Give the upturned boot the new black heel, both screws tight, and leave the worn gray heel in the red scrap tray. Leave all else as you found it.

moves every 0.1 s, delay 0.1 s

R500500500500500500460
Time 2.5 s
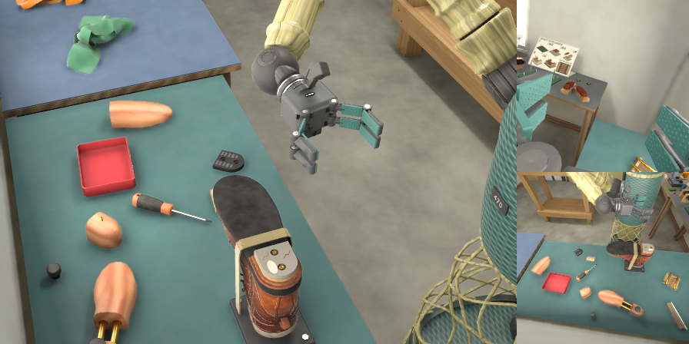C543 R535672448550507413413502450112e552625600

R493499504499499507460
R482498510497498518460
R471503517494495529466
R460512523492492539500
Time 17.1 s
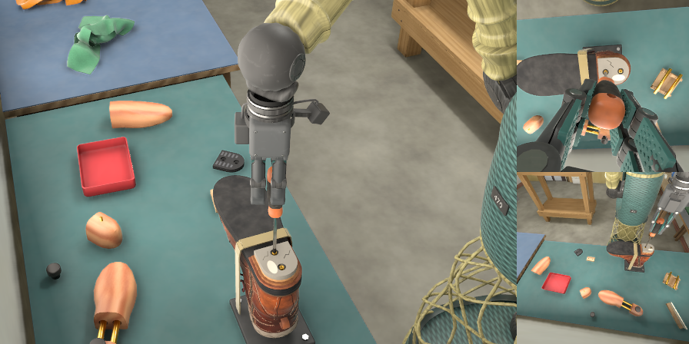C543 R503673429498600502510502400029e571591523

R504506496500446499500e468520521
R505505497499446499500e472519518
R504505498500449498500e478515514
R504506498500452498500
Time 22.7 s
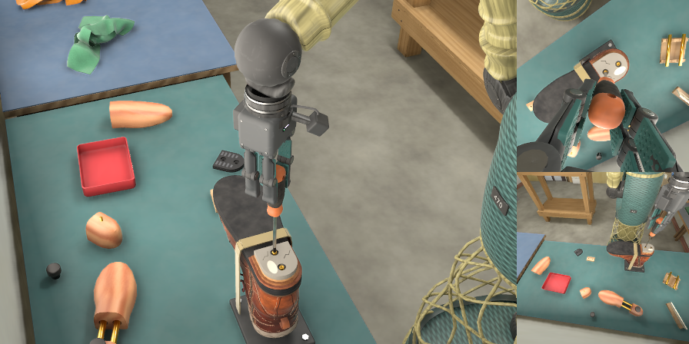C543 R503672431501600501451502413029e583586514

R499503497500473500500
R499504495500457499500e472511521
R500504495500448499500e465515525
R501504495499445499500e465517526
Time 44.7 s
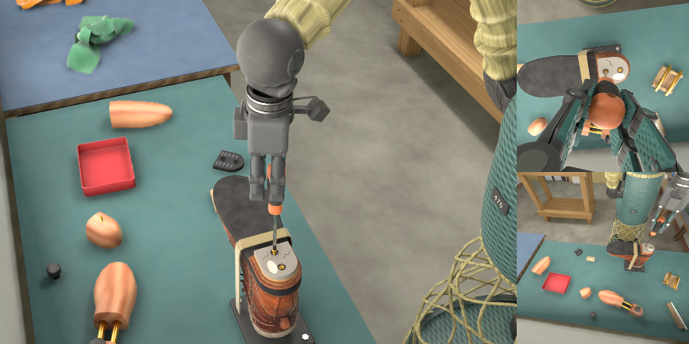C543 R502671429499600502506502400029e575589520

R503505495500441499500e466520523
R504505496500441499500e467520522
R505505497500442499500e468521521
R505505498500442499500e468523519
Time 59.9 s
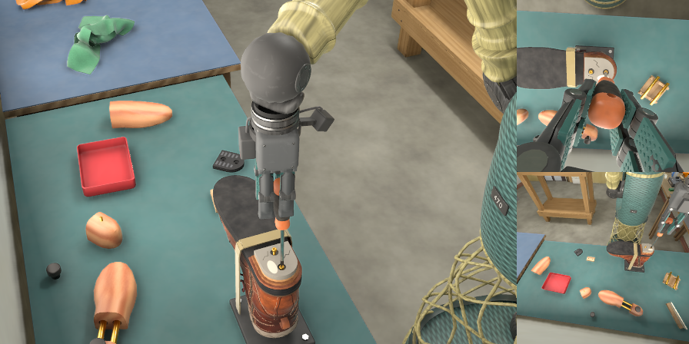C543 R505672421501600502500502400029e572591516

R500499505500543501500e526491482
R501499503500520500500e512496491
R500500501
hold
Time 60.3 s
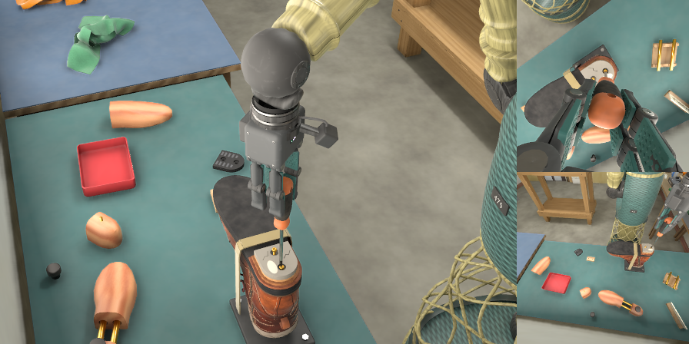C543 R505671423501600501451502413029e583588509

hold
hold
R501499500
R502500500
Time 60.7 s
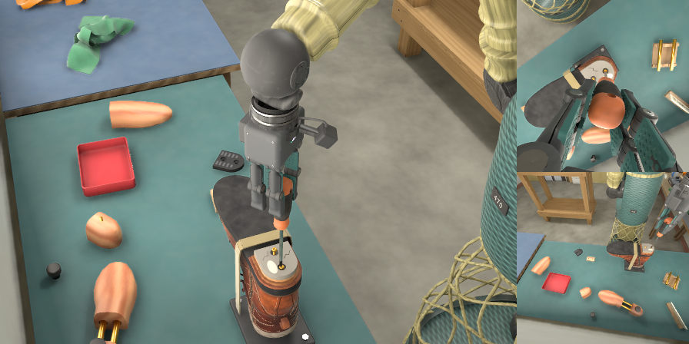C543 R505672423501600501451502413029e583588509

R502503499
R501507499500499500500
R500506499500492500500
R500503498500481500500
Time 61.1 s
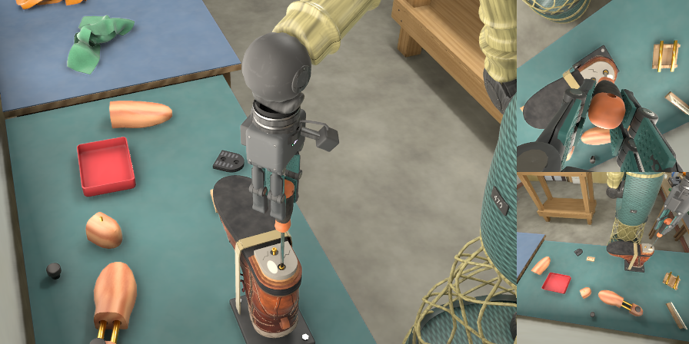C543 R505673423501600502454502411029e583588509

R500504496500465500500e477508516
R499504495500451499500e468512522
R500504495500445499500e465515523
R502505495499445499500e466517523
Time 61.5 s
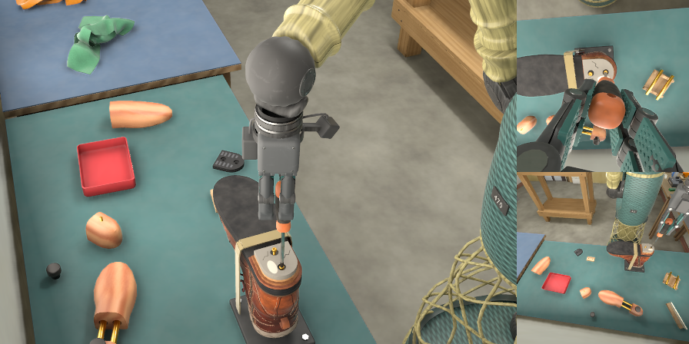C543 R505673421499600503510503401029e575590514

R503505496499445499500e467518521
R504505496500445499500e468519520
R504504497500444498500e468520519
R505504498500444498500e469521519
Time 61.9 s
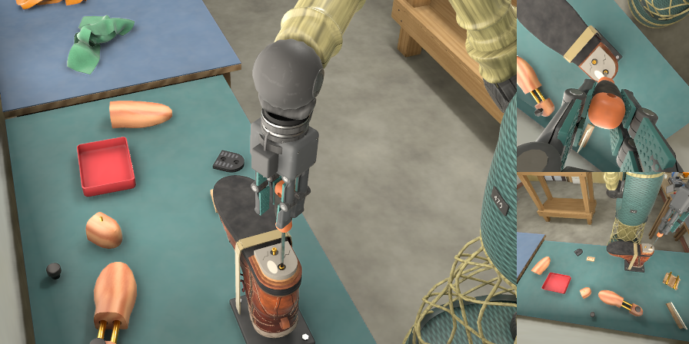C543 R507673418497600502581503441029e562597523

R506504500500445499500e470522519
R506504501500445499500e471523518
R505504502500445498500e472524516
R504504503500444498500e473525516
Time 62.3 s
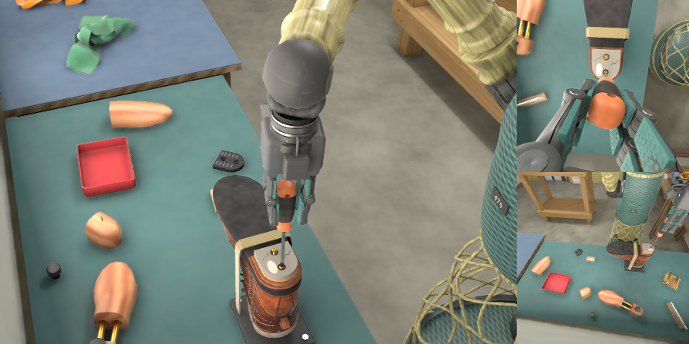C543 R509672418496600500598504520029e551605531

R505504504500444499500e474526515
R504504505500445499500e474527514
R502504506500444498500e475528512
R501504506500444498500e477528511
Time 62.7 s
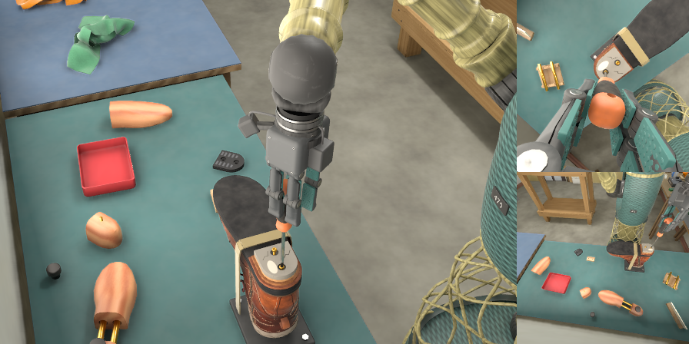C543 R511672420498600498550503587029e540615537

R500503506500445499500e478528509
R500503506500445499500e479528507
R498503505500446499500e481527505
R497503505500446499500e483526504
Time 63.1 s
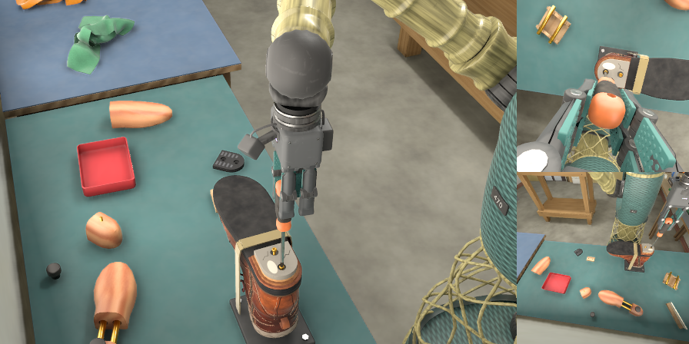C543 R511672423499600498469501595029e532626541

R496502504500446499500e483526502
R496502503500448499500e485524500
R497502502500465499500
R499502501499486499500
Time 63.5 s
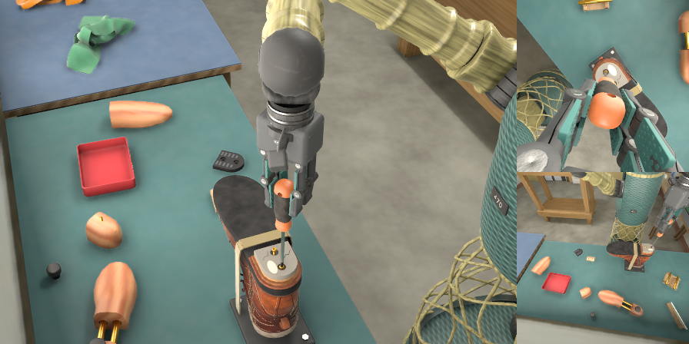C543 R510672424501600500412501548029e525636541

hold
hold
R501498499
R501494499500504499500
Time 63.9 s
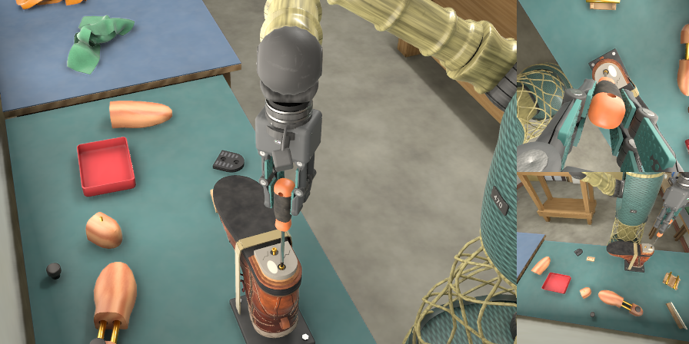C543 R509672425501600499409501542029e524637542

R503494498500522499500
R504497497500541499500e510484500
R504499496500550500500e512481500
R503500496500553500500e515478499
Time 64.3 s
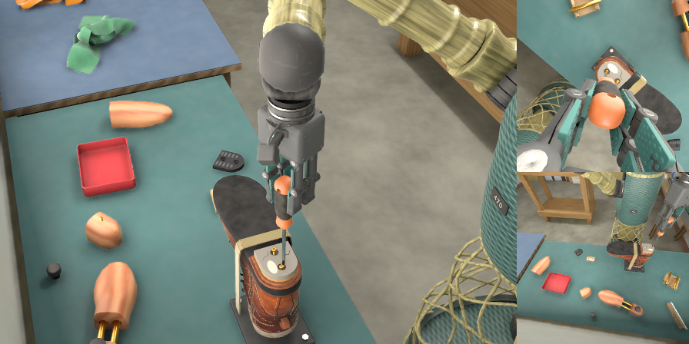C543 R511671424502600498435502576029e527633542

R503499495500554500500e517476497
R502499494500554500500e517476495
R500499494501555500500e518475493
R499500494501554500500e519476491
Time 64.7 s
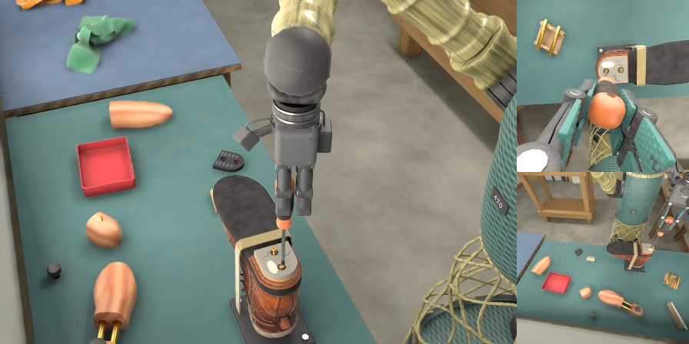C543 R511671421500600498512502599029e534623540

R498500495500554500500e521477490
R497499495500556500500e522476489
R496499496500557500500e523476487
R495499497501557501500e524477486
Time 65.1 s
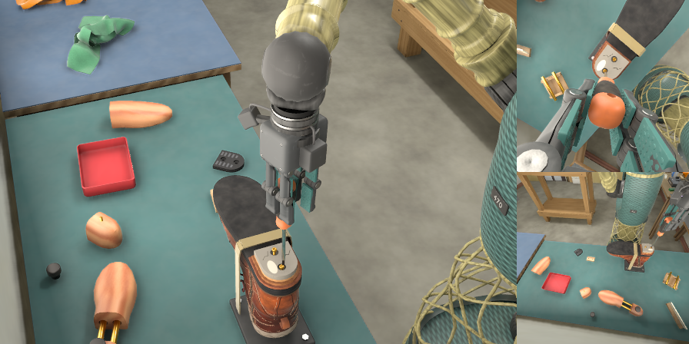C543 R510671419499600499582502557029e543613535

R494499498501556500500e525479484
R494499499500556500500e526479484
R494500501500557500500e526479484
R494499502501557501500e527480483
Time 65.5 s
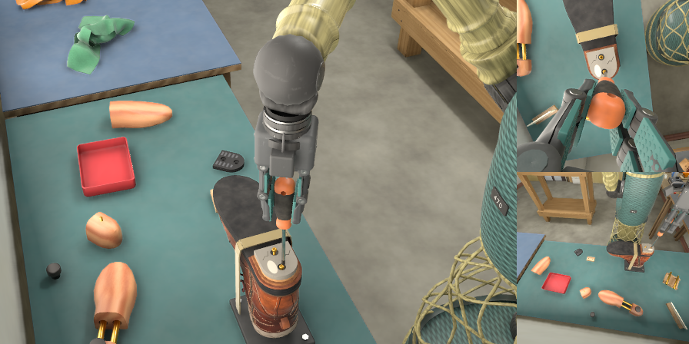C543 R508671418499600500599501484029e554603529

R495499503501556500500e528482482
R496500504501556500500e529483482
R497499506500557500500e529484481
R498499506500557500500e531484481
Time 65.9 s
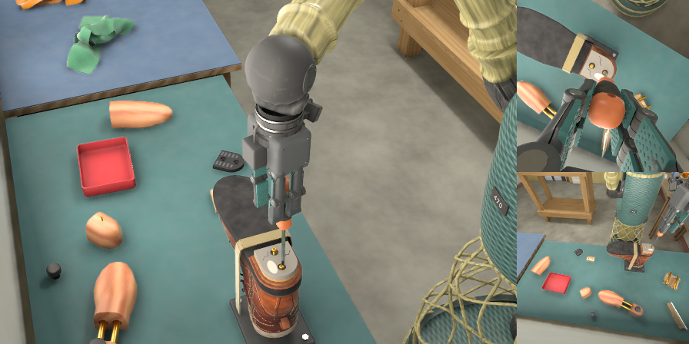C543 R505671420500600502543502410029e566595521

R499499506501557500500e532486478
R500500506501557500500e532487477
R501502505501543500500e525491482
R501505502500520501500e511497491
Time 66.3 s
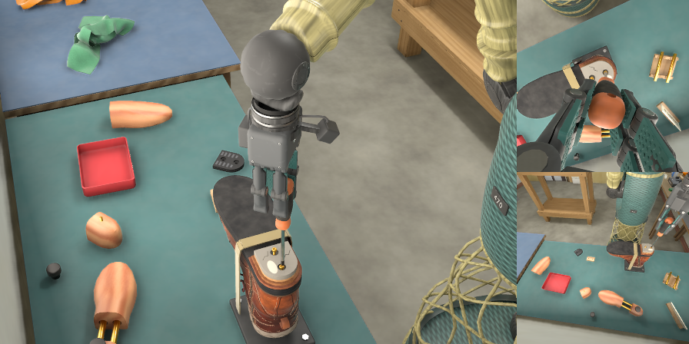C543 R505671423501600502460502408029e579589512

R500507499500492501500
R499504496500464500500
R499505494500447499500
R500505494500442499500e464515524
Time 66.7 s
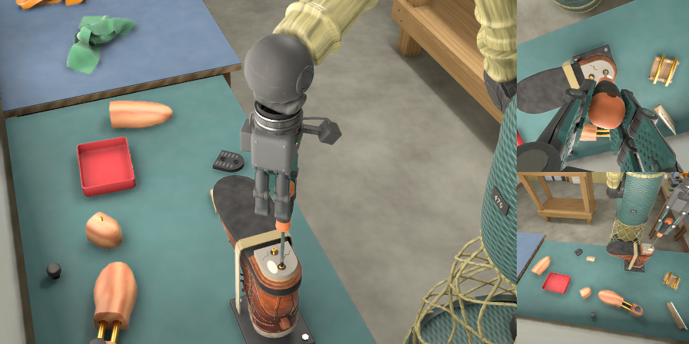C543 R505672422500600502484502401029e579589512

R502505495499442499500e463517525
R503505496499442499500e465519523
R504505496500441499500e466520521
R505505496500442499500e467521519
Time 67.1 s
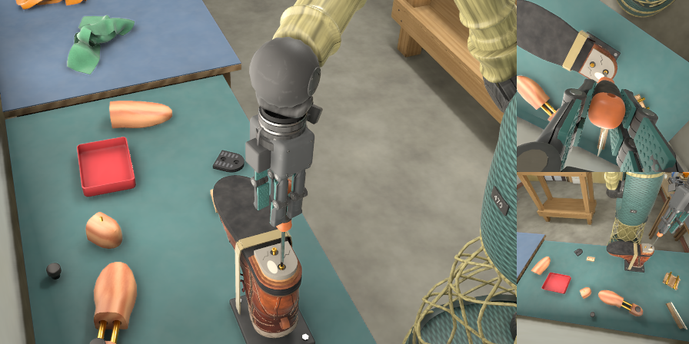C543 R506672419498600502565503424029e565595521

R505505498500442499500e468522519
R506505500500442499500e469524519
R506505501500442498500e470525518
R505505502500442498500e471526517
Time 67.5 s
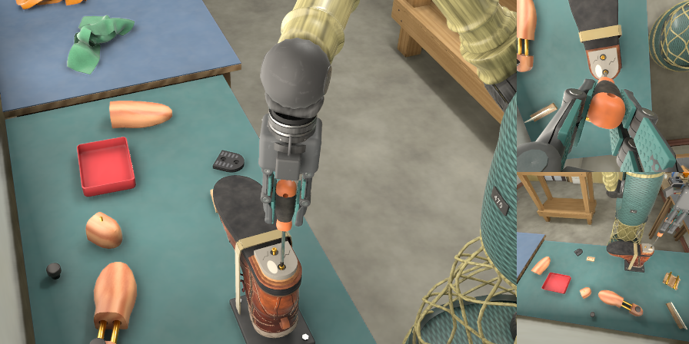C543 R509672418496600500600504501029e553603529

R505505503500442498500e471526516
R505504504500442499500e472527515
R503504505500442499500e473529514
R502504506500443498500e475529513
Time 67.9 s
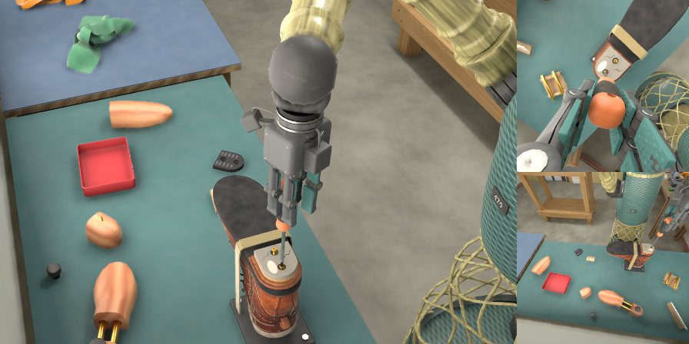C543 R511672419497600499564503577029e543613536

R501504506500444498500e476528511
R500504506500445499500e478528509
R499504506500445499500e479529507
R497503505500446498500e481528505
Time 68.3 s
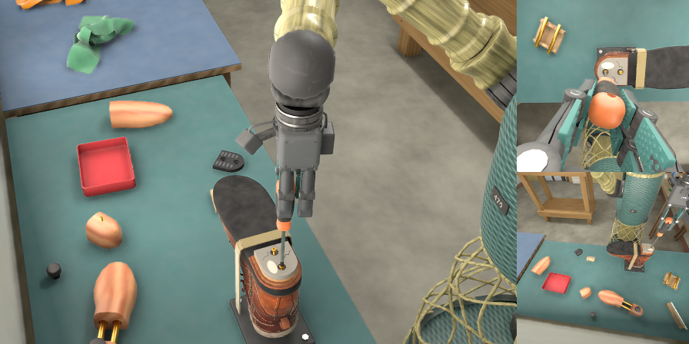C543 R512672422498600498486501599029e533624540

R496503505500447498500e482527504
R496503504500447499500e483526502
R496503503499449499500e485524501
R497502502499467499500e490517500
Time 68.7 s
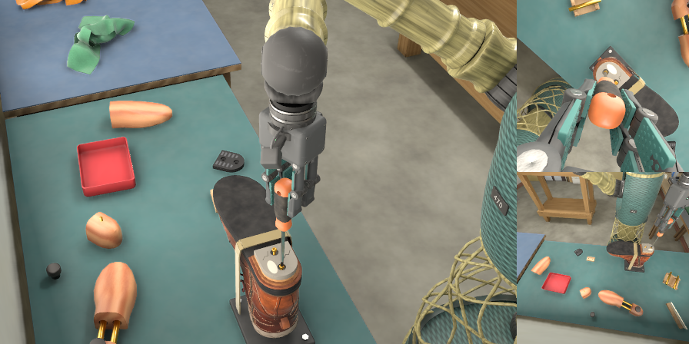C543 R510672424500600499420501560029e527634542

R499503501500487499500
R500503500500497499500
hold
R500502499
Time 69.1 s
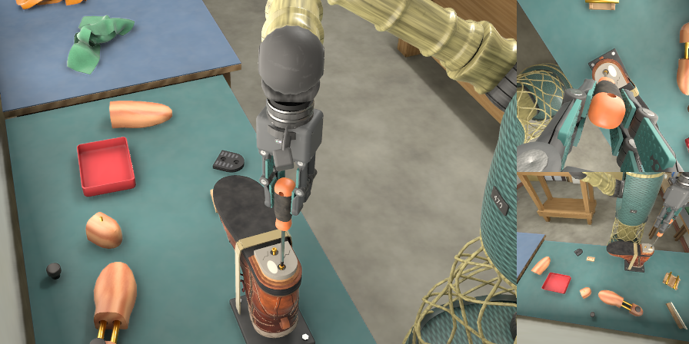C543 R509672425500600499410501543029e524637542

R500498499
R501494499500501499500
R503494499499519499500
R504497498499540499500e509484501
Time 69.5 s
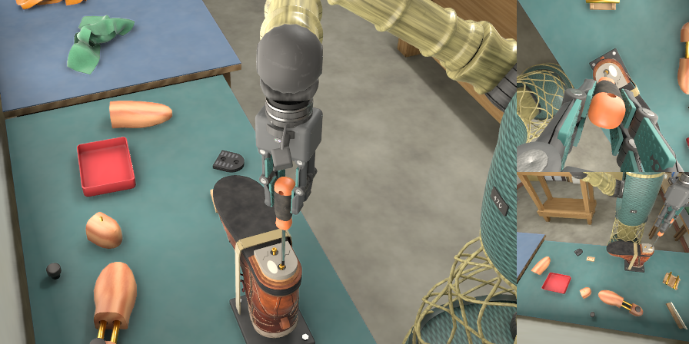C543 R510671424502600499412502547029e525637541

R504498497500550500500e512480500
R503500495501553500500e515477498
R503499495500554500500e517476497
R502499495500554500500e518476496
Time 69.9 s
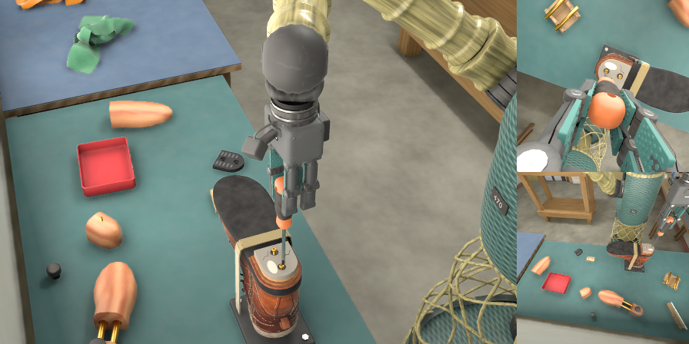C543 R511671423501600498459502591029e530628541

R500499495500554500500e518476493
R499500494500554500500e519476491
R498500494501555500500e520476489
R497499495501556500500e521476488
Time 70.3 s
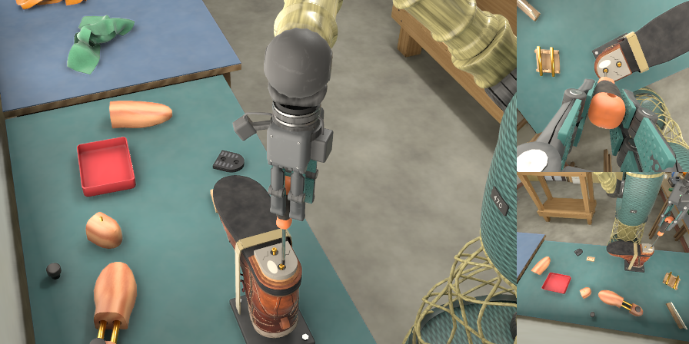C543 R511671420499600498549502587029e538618538

R496499495500556501500e523476487
R495499497500557501500e524477486
R494499498500557500500e525478485
R493499500500557500500e525479484
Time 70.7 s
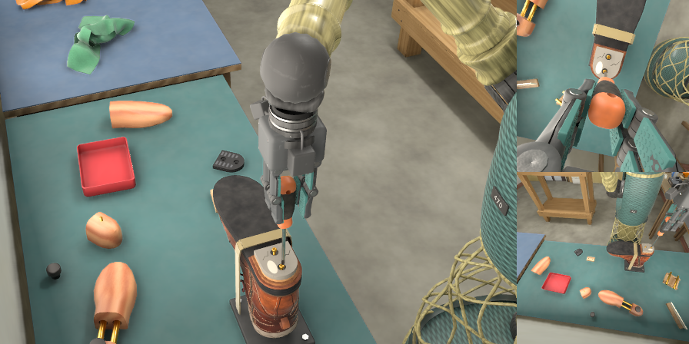C543 R509671418498600500598502519029e548608533

R494500501501556500500e526480483
R495500502501556500500e527481483
R495499503501557500500e527482482
R495499504500557500500e528482482
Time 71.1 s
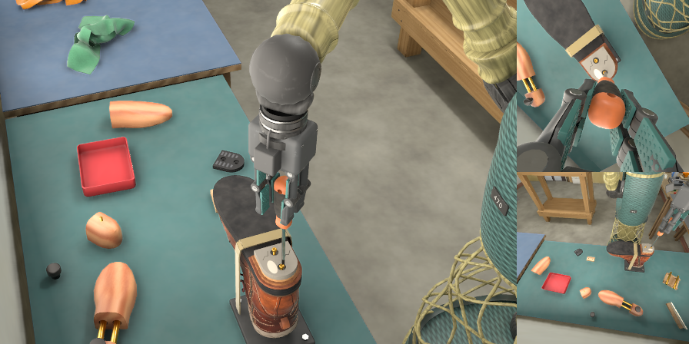C543 R507671419499600501578502438029e559599525

R496499505500557500500e529483482
R498500506501556500500e530485481
R500500506501556500500e532486479
R501499506501557501500e533487478
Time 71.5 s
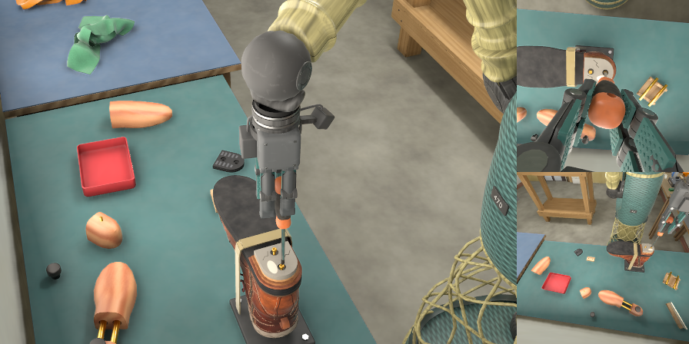C543 R505671421501600502503502400029e571592517

R501501505501546501500e527490481
R501505502500523500500e513496489
R499507499500495500500e495502501
R499505497500467500500
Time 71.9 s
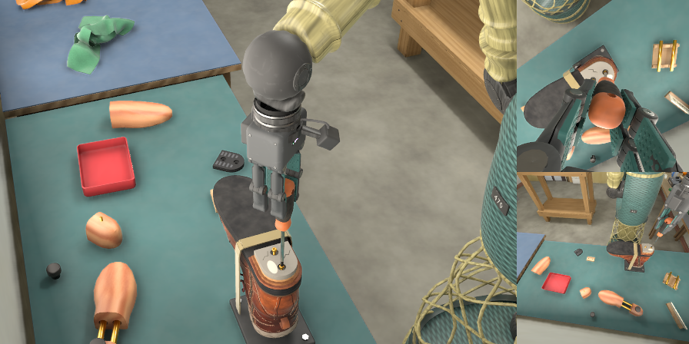C543 R506672423501600502453502412029e582588510

R499505495500449499500
R500505494500442499500
R501505494500442499500e464517523
R503505495500442499500e464519524
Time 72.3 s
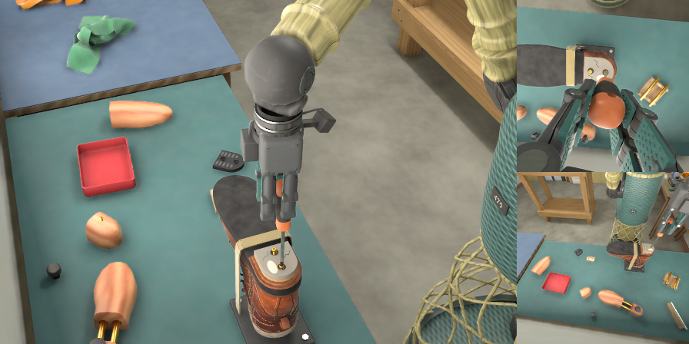C543 R505672420499600502525503403029e572591516

R504505496500442499500e466520522
R505505497500442499500e468521521
R505505498500441498500
R505505500500441498500
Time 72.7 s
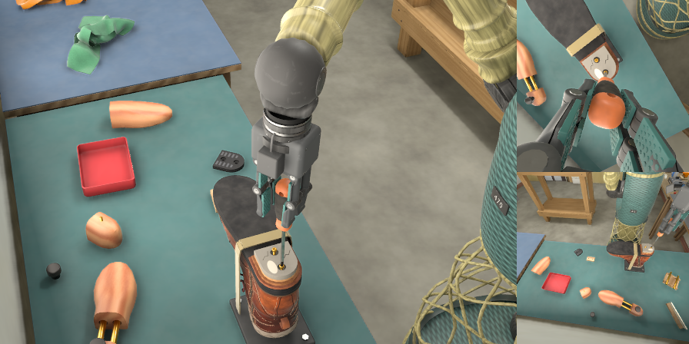C543 R507672418497600502590504457029e559599525

R506505501500442498500e470524519
R506505502500442499500e470526518
R505504503500442498500e471527516
R504504504500442498500e472528515
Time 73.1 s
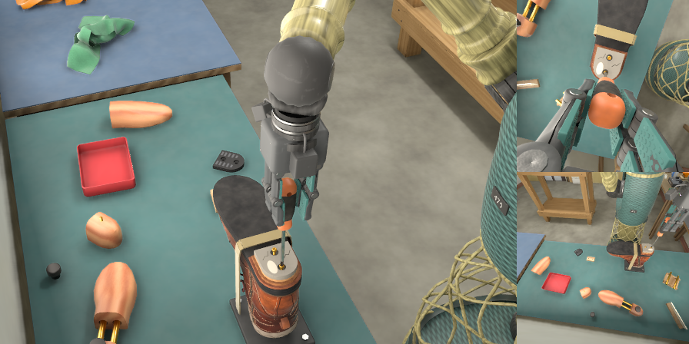C543 R510672419497600500591503541029e548608533

R504504505500443498500e474528514
R503504506500444499500e475528513
R501504506500444498500e476529512
R500504506500444498500e478529509
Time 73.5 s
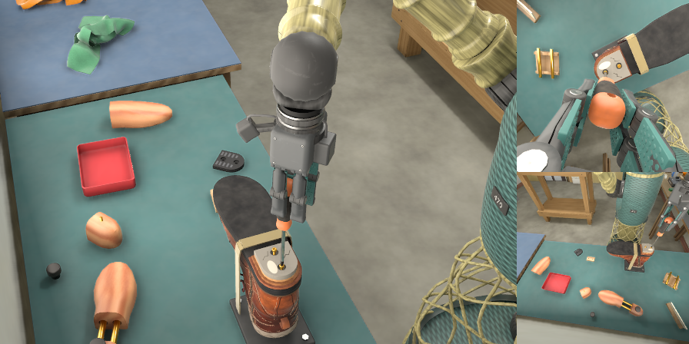C543 R512672421497600498529502596029e538618538

R499504506500445498500e479528508
R498504505500446499500e480528506
R497503505500447498500e482527504
R496503504500447498500e483527502
